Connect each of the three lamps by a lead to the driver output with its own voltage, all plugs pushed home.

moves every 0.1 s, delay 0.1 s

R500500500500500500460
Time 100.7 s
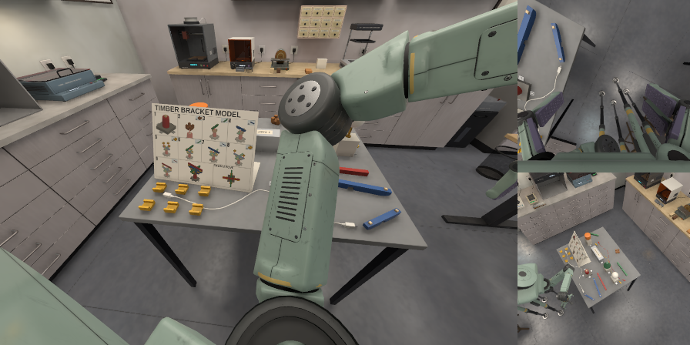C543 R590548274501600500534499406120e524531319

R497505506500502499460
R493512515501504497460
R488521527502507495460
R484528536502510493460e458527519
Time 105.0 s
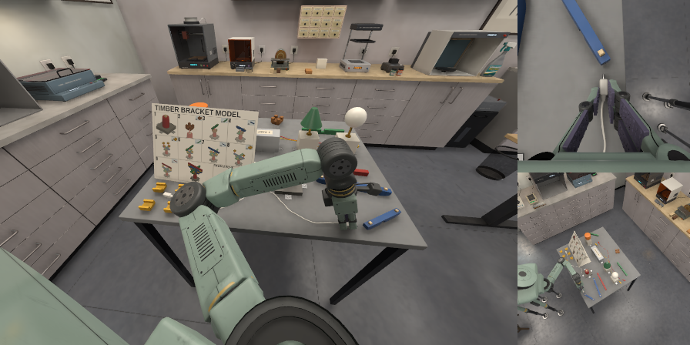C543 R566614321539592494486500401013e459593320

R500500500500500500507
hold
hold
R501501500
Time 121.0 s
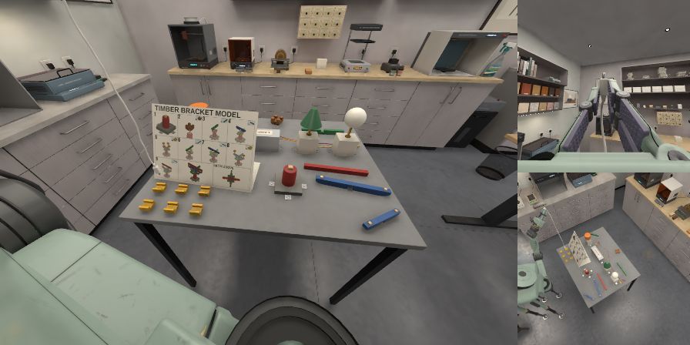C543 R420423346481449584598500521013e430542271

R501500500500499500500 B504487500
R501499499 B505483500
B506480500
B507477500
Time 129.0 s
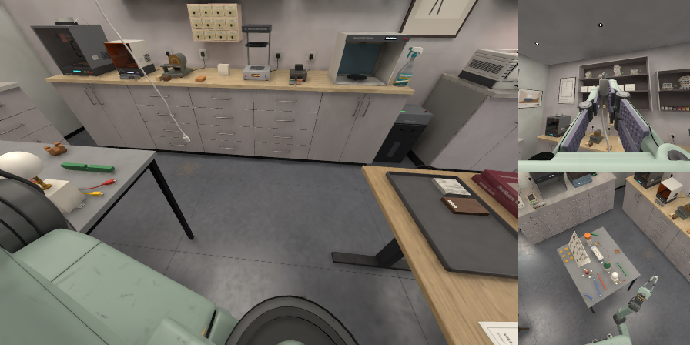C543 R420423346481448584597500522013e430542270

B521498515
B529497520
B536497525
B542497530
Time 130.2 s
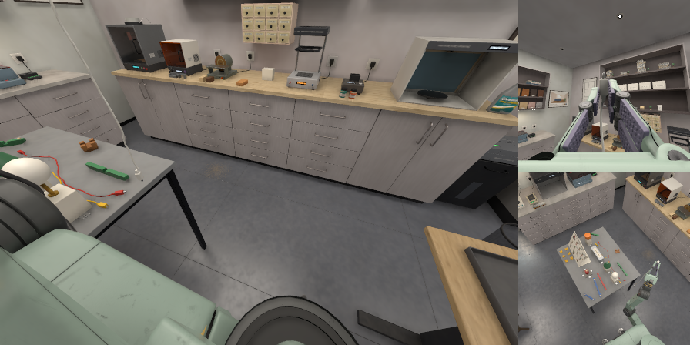C543 R420423346481449584598500522013e430542271

B577496554
B578496556
B576496555
B576496555
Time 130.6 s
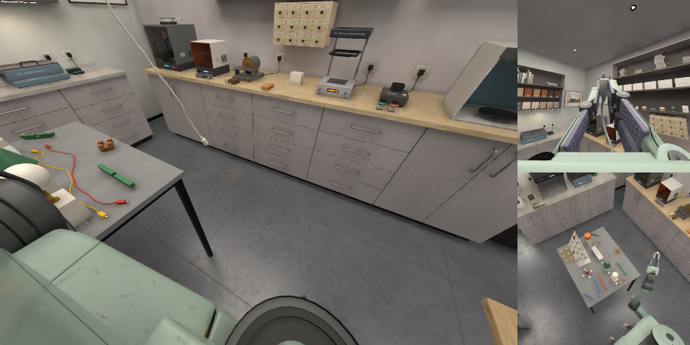C543 R420423346481449584598500522013e430542270

B573496553
B571497551
B570497550
B564496546
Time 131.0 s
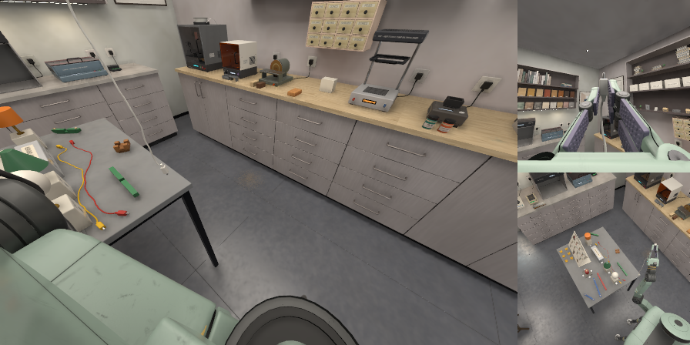C542 R420423345481448583598500522013e430542271

B560496543
B555496540
B549497535
B544497532
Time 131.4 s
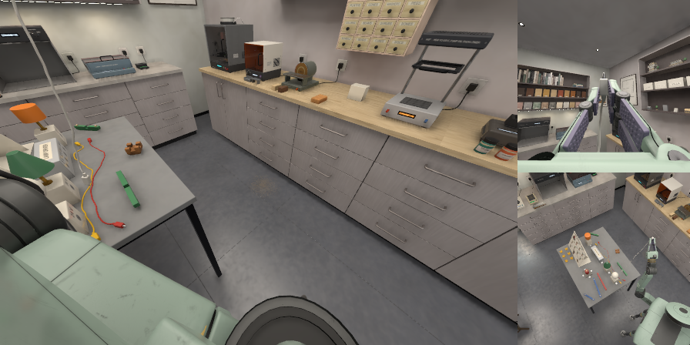C543 R420423346481449584598500522013e430542270

B538497527
B531497522
B523498517
B516499512
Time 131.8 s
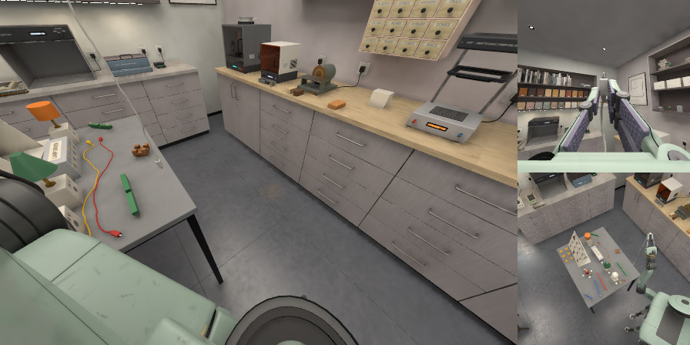C543 R420423346481449584598500522013e430542270

B509500506
hold
hold
hold
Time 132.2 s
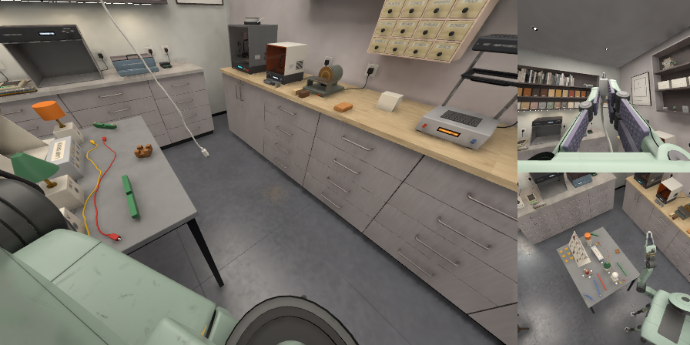C543 R420423346481449584598500522013e430542270

hold
hold
hold
hold
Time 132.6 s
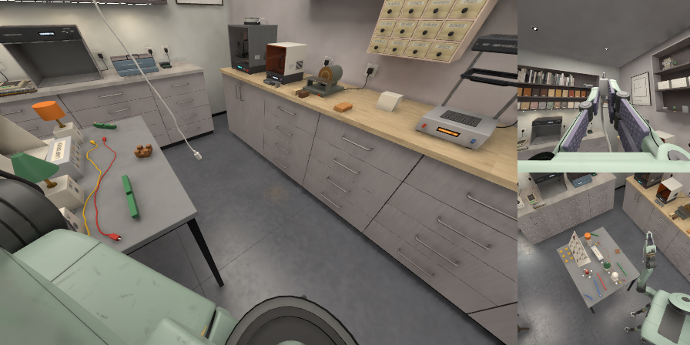C543 R420423346481449584598500522013e430542270

hold
hold
hold
hold
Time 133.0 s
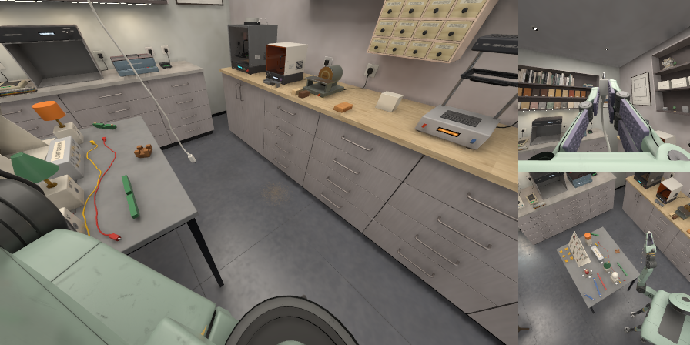C543 R420423346481449584598500522013e430542270

hold
hold
hold
hold
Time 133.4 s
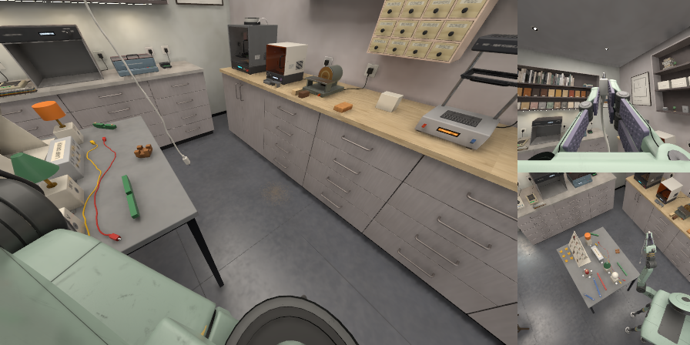C543 R420423346481449584598500522013e430542270

hold
B501498502
B503495506
B506491511
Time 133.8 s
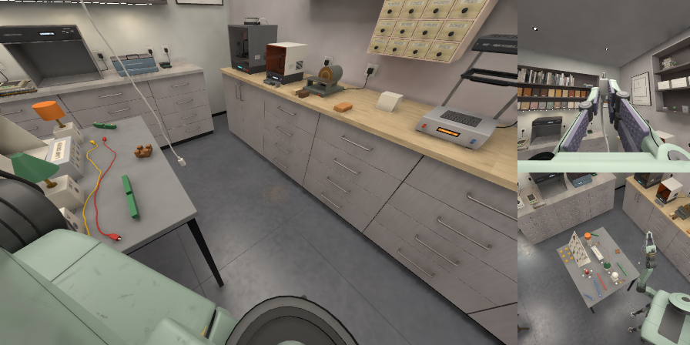C543 R420423346481449584597500522013e430542270

B509486516
B513482520
B516478525
B518475529
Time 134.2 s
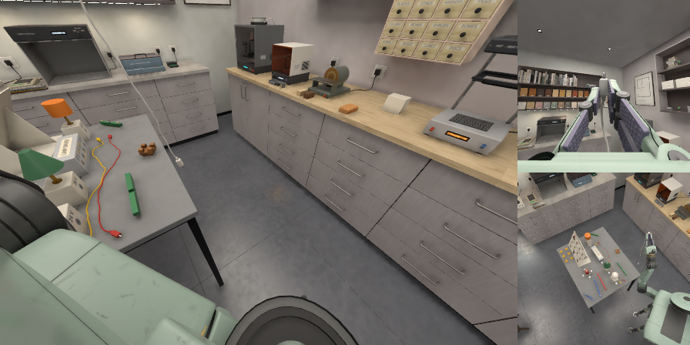C543 R419423346481449584598500522013e430542271

B520472533
B523468537
B525466540
B526463544
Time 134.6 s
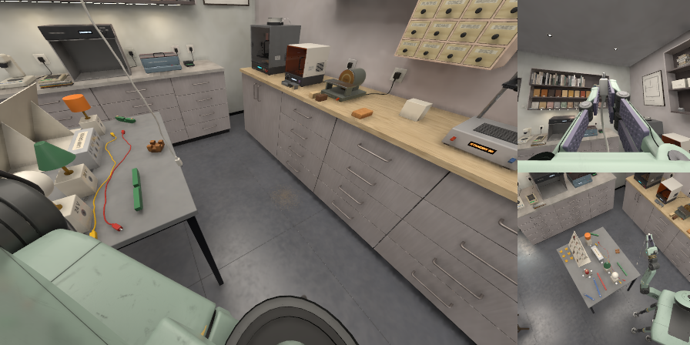C543 R420423346481449584598500522013e430542271

B528461547
B530458549
B532458550
B533456553
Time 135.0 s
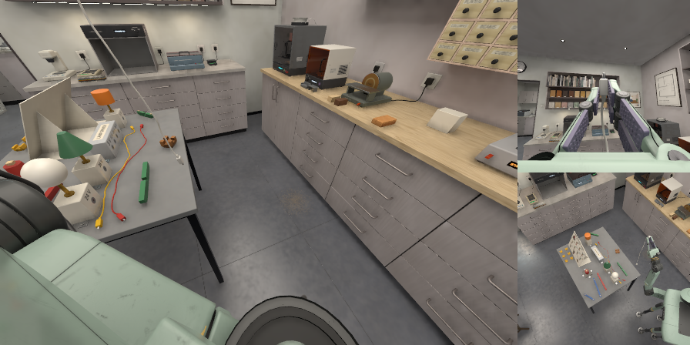C543 R420423345481448584598500522013e430542271

B533456553
B534454554
B534454554
B533455553
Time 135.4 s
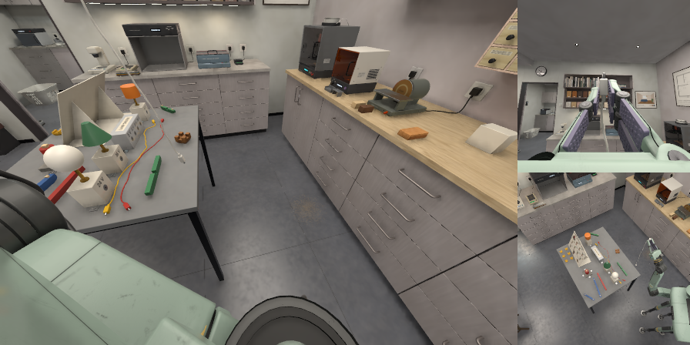C543 R419423346481449584598500522013e430542271

B533456553
B533456552
B532457550
B530459548
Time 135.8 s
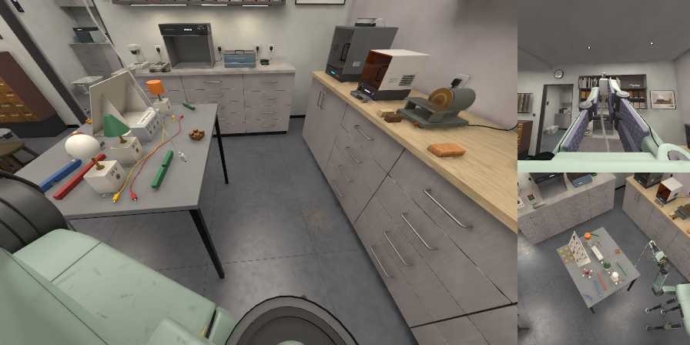C543 R420423346481449584598500522013e430542271

B528461547
B527463544
B525466541
B523469537
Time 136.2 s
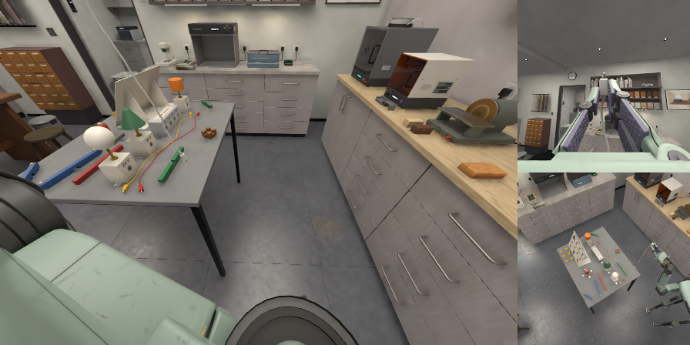C543 R420423346481449584598500522013e430542271

B519473532
B517475529
B514479524
B512483520
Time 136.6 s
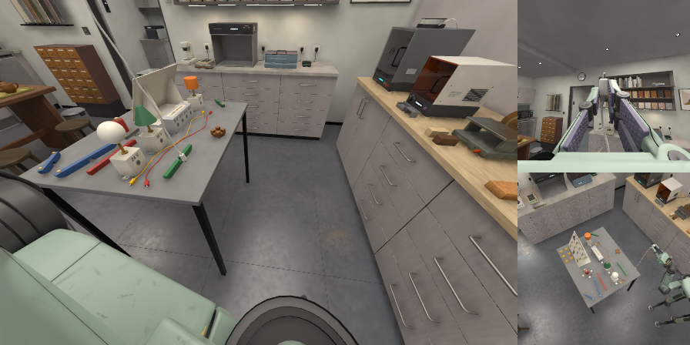C543 R420423346481449584598500522013e430542270

B509487515
B507491510
B503495505
B502498503
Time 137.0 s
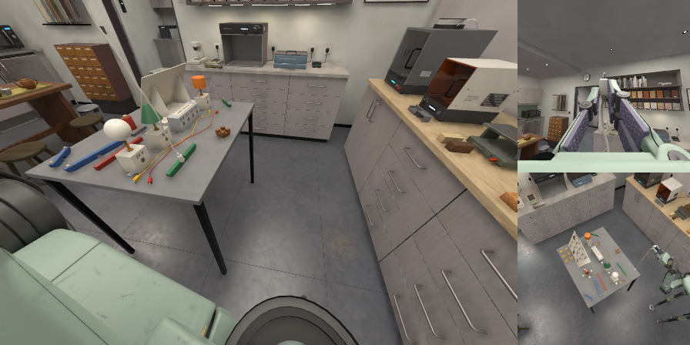C543 R420423346481449584598500522013e430542270

B504496506
B509492512
B513488519
B518484526
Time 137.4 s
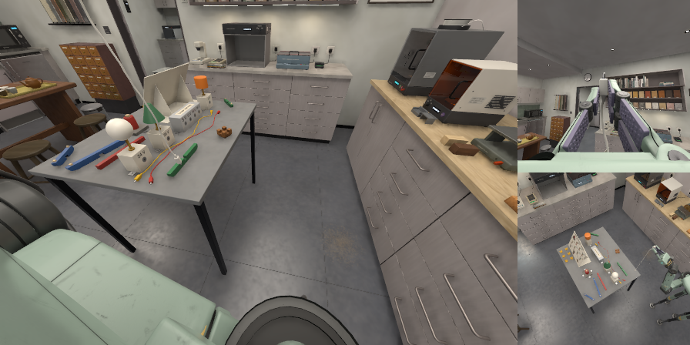C543 R419423346481449584598500522013e431542271

B522480532
B527476538
B531473542
B535470547
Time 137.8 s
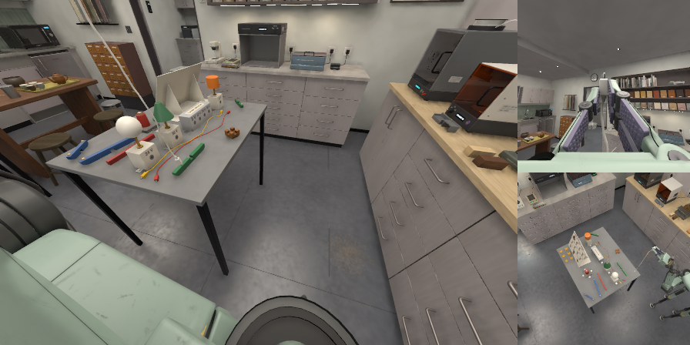C543 R420423346481449584598500522013e430542271

B539468553
B541466557
B544463561
B546461563
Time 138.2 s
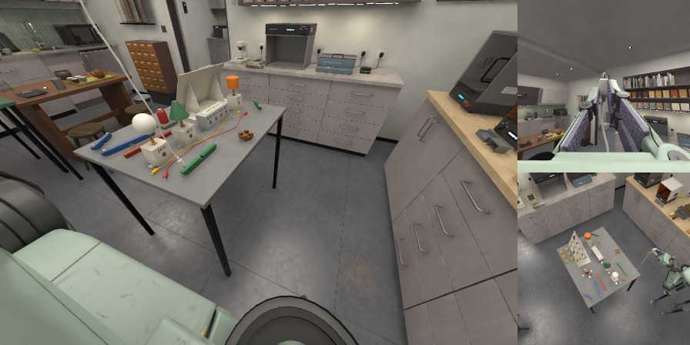C543 R420423346481449584598500522013e430542271

B549460567
B551458570
B552457572
B553456573
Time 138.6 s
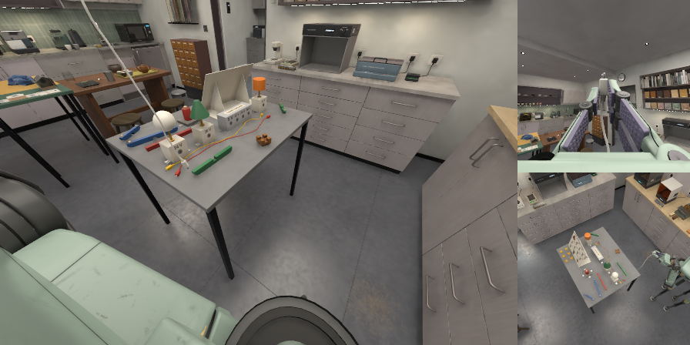C543 R420423346481449584598500522013e430542270

B554456574
B554456573
B553457572
B551458570
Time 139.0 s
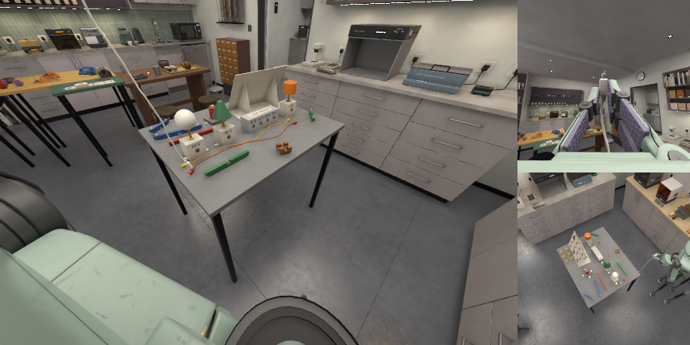C543 R420423346481449584598500522013e430542270

B552458571
B549460566
B546462563
B543464560
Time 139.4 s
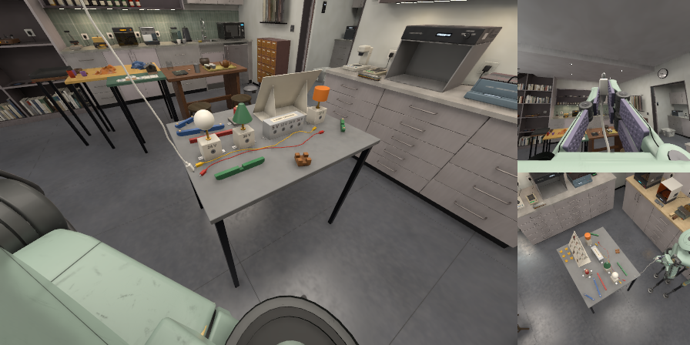C543 R420423346481449584598500522013e430542270

B541466557
B539467554
B534470547
B531473543
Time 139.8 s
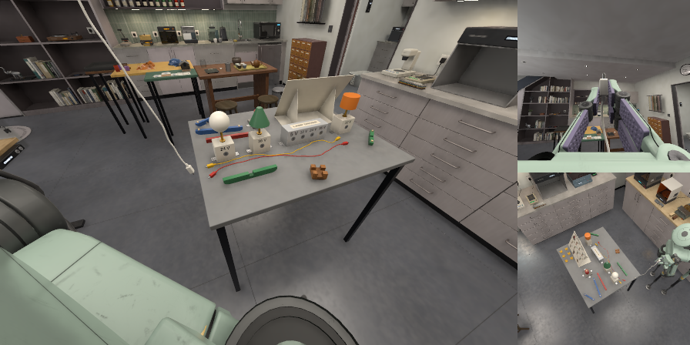C543 R420423346481449584598500522013e430542270

B527477538
B523480532
B518484526
B513488519
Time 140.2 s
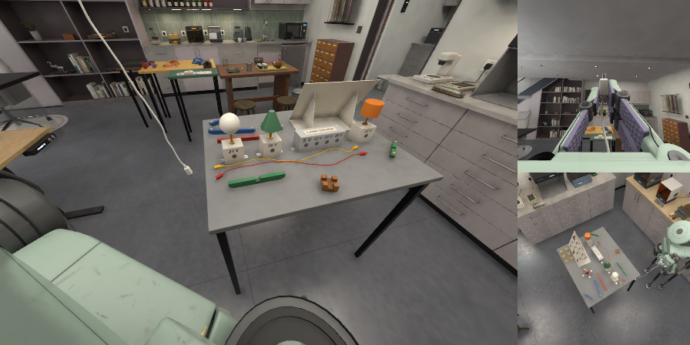C543 R420423346481449584598500522013e430542270

B509492513
B505495507
B502497503
B502496503
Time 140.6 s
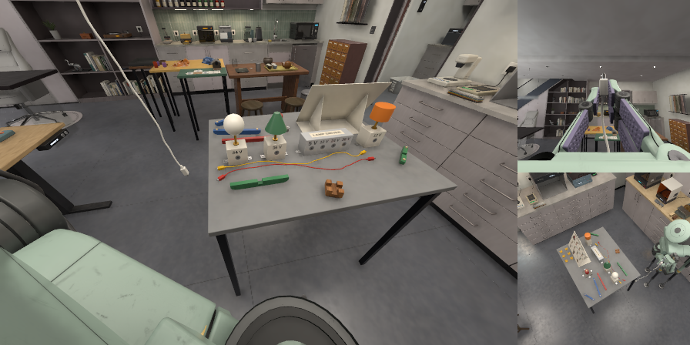C543 R420423346481449584598500522013e430542270

B504492507
B506487511
B509481515
B511478517
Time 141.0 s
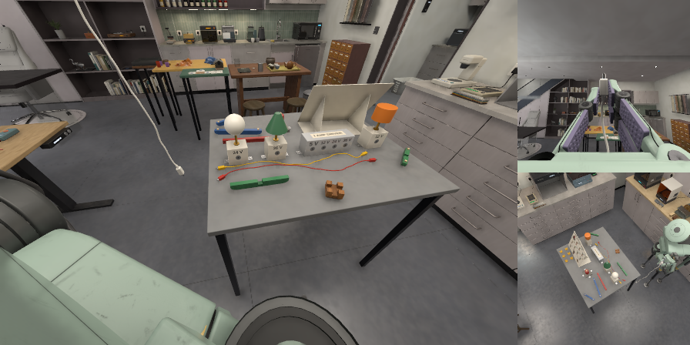C543 R419423346481449584598500522013e430542270

B513474520
B515471523
B517467527
B519464530
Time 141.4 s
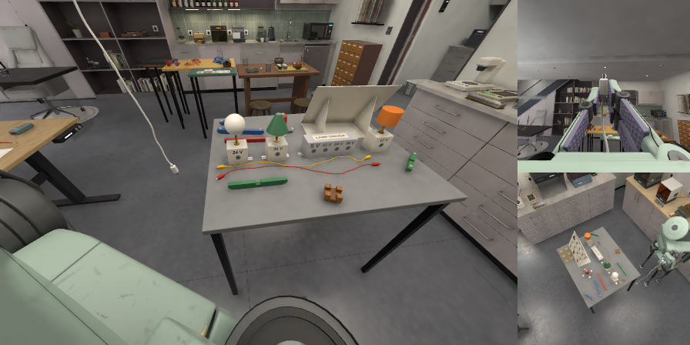C543 R420423346481449584598500522013e430542270

B520461531
B521459533
B522458535
B523457536
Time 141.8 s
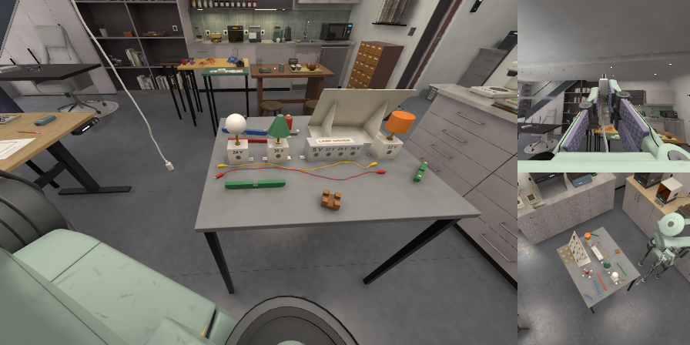C543 R420423346481449584598500522013e430542271

B523455537
B523454537
B524453538
B525454537
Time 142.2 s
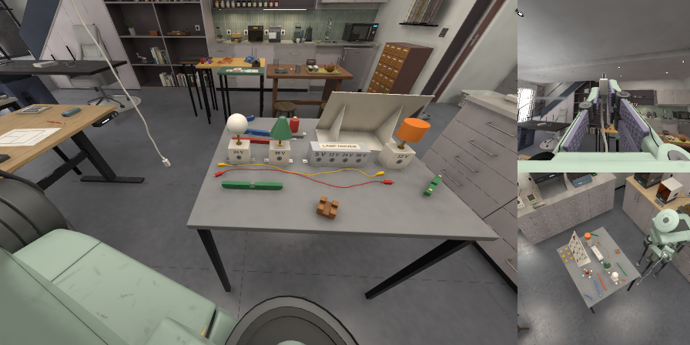C543 R420423346481449584598500522013e430542271

B524455537
B523456536
B522457535
B522459533
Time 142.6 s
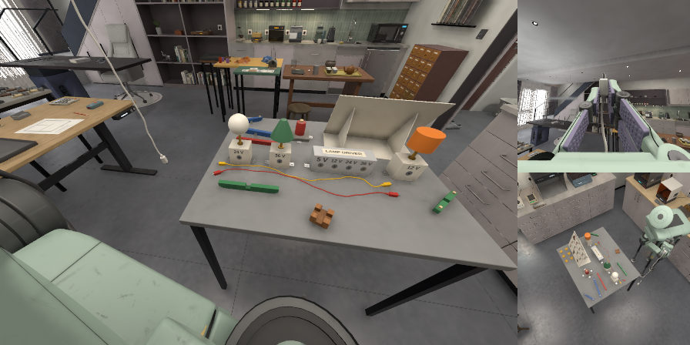C543 R420423346481449584598500522013e430542270

B521461532
B519464529
B517466528
B515470525
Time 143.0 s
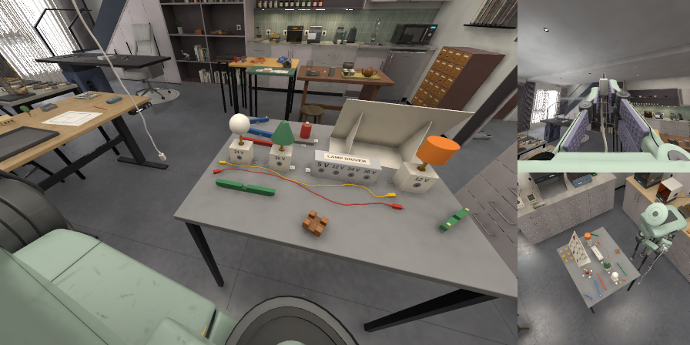C543 R420423346481449584597500522013e430542270

B513473522
B512476519
B510480516
B508485512
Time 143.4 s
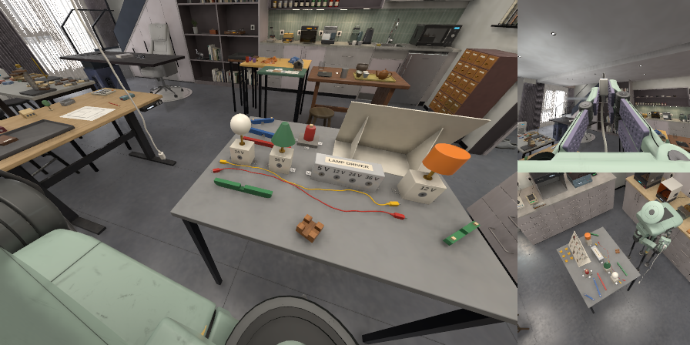C543 R420423346481449584598500522013e430542270

B505489509
B503493505
hold
hold
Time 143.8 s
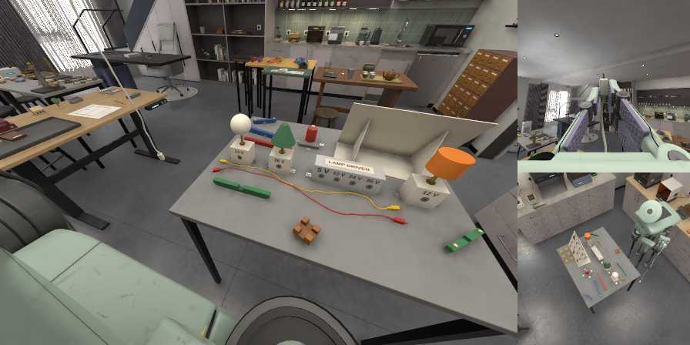C543 R420423346481449584597500522013e430542271

hold
hold
hold
hold
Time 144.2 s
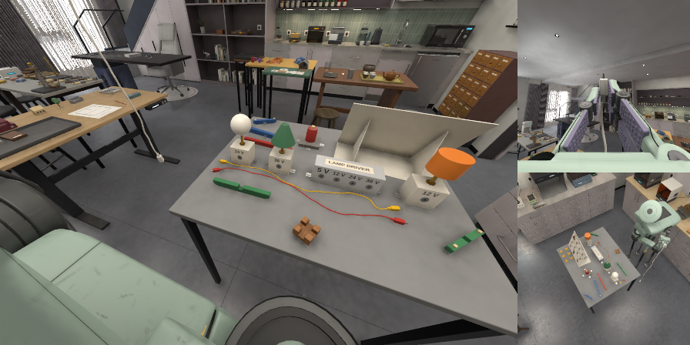C543 R420423346481449584598500522013e430542271

hold
hold
hold
hold
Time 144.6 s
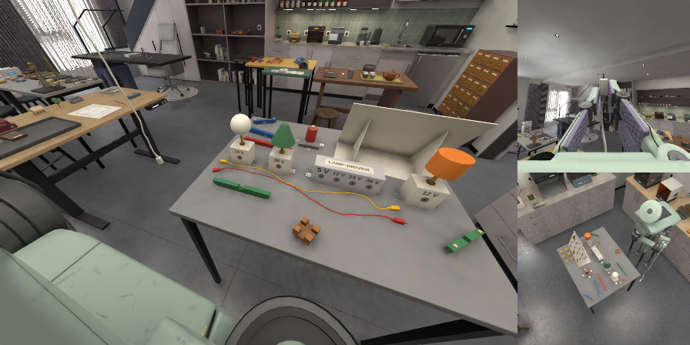C543 R420423346481449584598500522013e430542271

hold
hold
hold
hold
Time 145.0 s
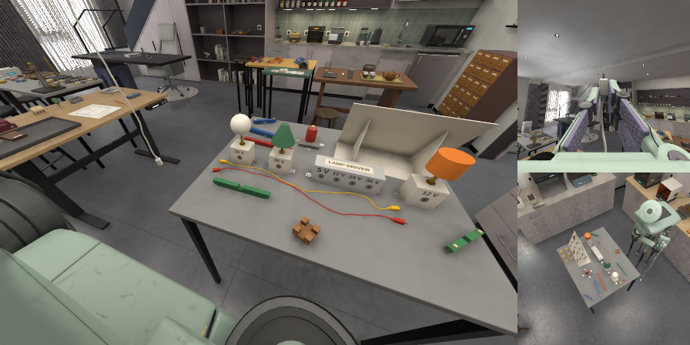C543 R420423346481449584598500522013e430542270

hold
hold
hold
hold
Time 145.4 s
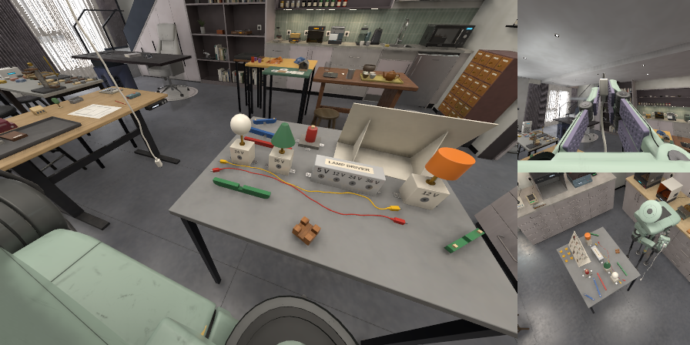C543 R420423346481449584598500522013e430542270

hold
hold
hold
hold
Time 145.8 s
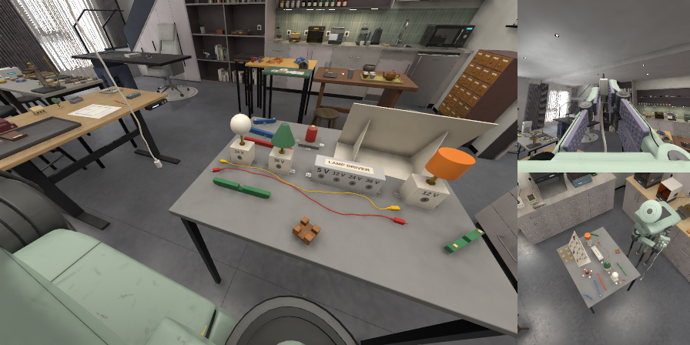C543 R420423346481449584598500522013e430542270

hold
hold
hold
hold
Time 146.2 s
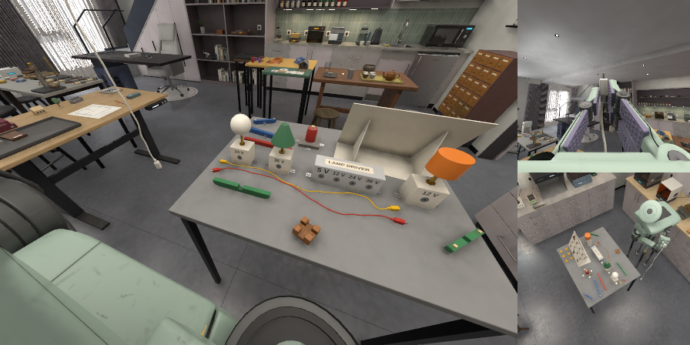C543 R420423346481449584598500522013e430542270

hold
hold
hold
hold
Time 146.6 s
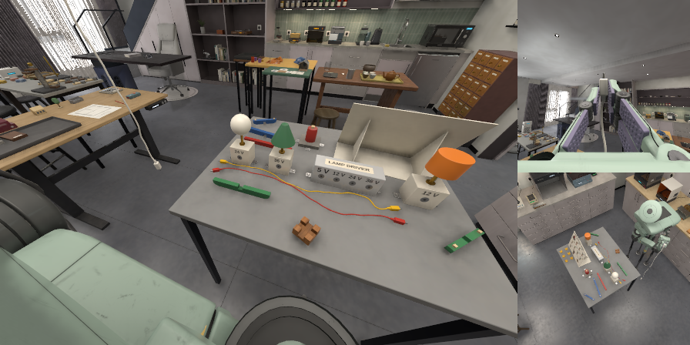C543 R420423346481449584598500522013e430542270

hold
hold
hold
hold
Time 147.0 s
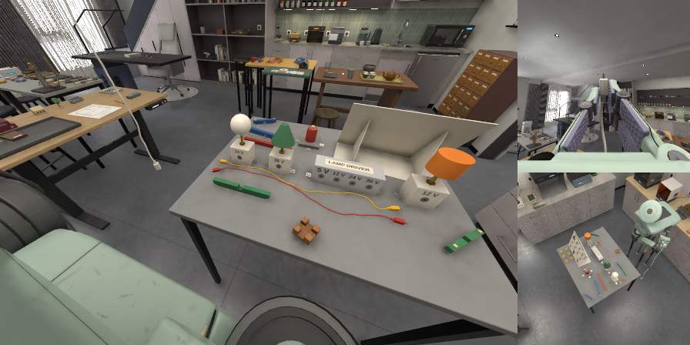C543 R420423346481449584598500522013e430542270

hold
hold
hold
hold
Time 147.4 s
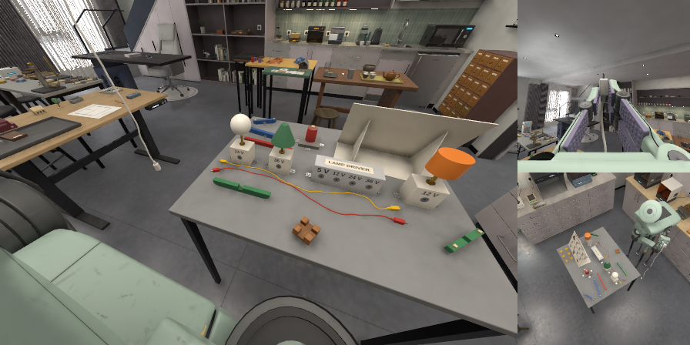C543 R420423346481449584598500522013e430542270

hold
hold
hold
hold
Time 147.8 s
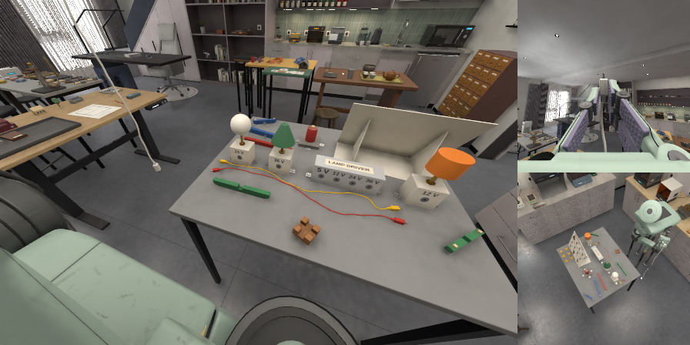C543 R420423346481449584598500522013e430542270

hold
hold
hold
hold
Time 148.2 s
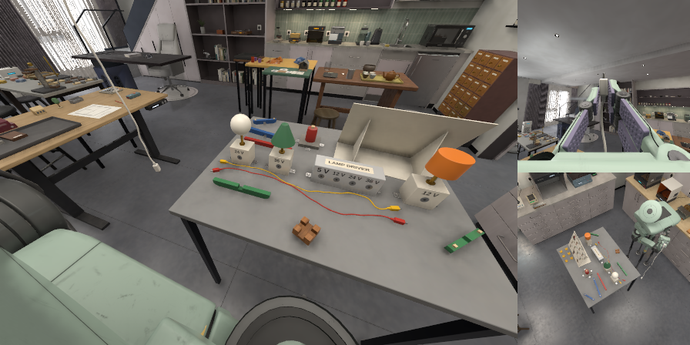C543 R420423346481449584597500522013e430542270

hold
hold
R501500500
R503501499499501500500
R506502498499503500500
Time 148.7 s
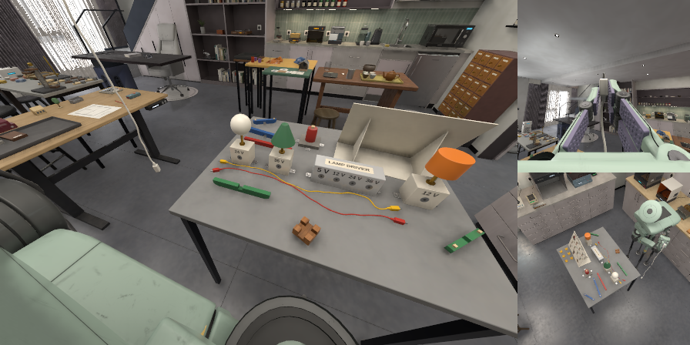C543 R420423346481449584598500522013e430542270

R509502497498504500500
R511504497497505500500
R514506497496507500500
R517509496495508499500
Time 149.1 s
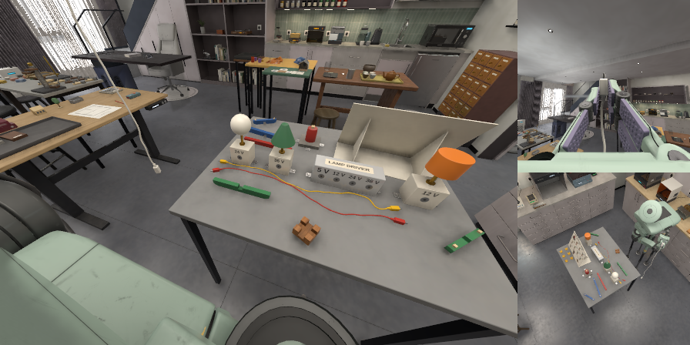C543 R424424344486451586599500516013e430542270

R519511496495509499500
R522513494494510500500
R524516494493511500500
R526519494492512500500
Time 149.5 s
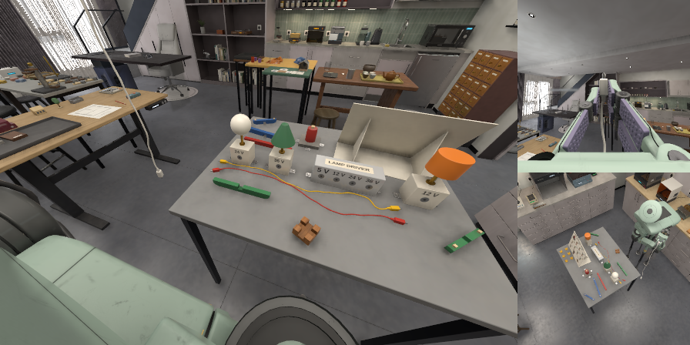C543 R432429342497458591600500503013e429543269

R527521495492513501500
R530524495491514501500
R533526495490515502500
R534528495489515502500
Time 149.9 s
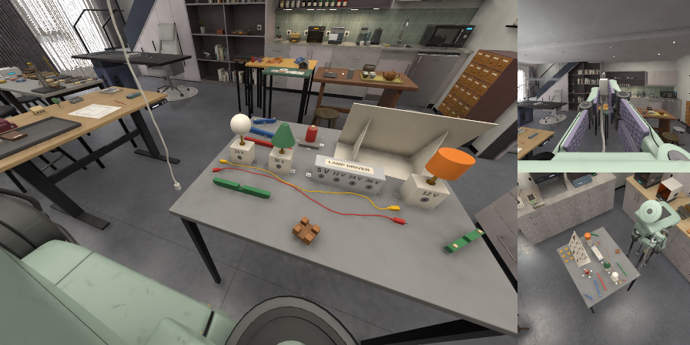C543 R444438340514469594599500485013e428546269

R535530497489515503500
R537532499488516504500
R539532500488516505500
R540533500488515505500e503505515
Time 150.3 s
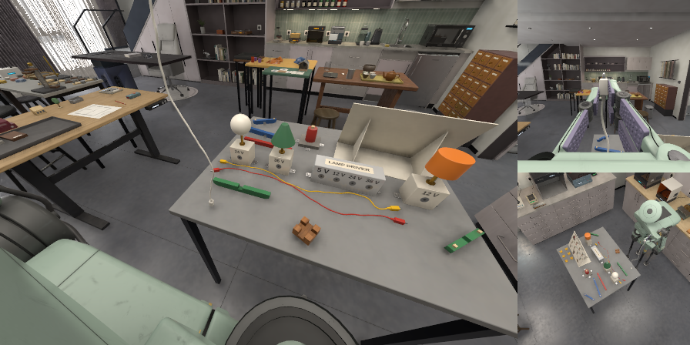C543 R458451339535485592593500464013e427549271

R541534501488514506500
R542534503488514507500
R543535504488514508500
R544536504488513508500
